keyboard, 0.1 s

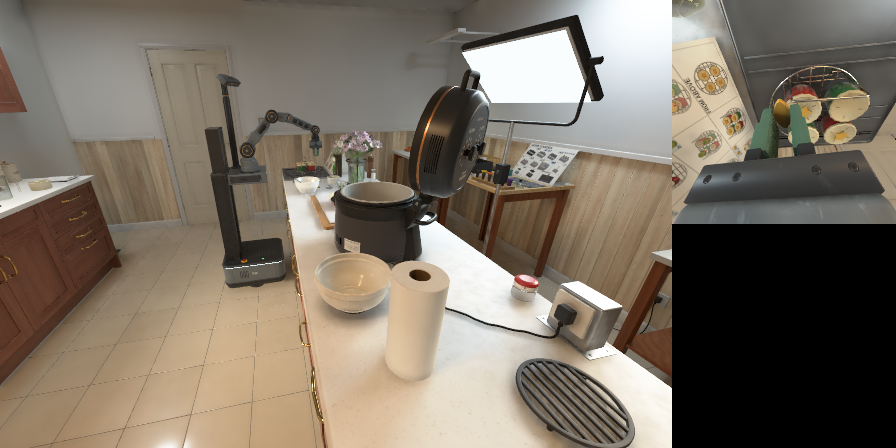R -167 379 2325, 0 100 -1, -95 0 -30, 18. Base. Camera 545, 0 40 92, 100 1 0

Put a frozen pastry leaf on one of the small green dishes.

> a10 w21 x2
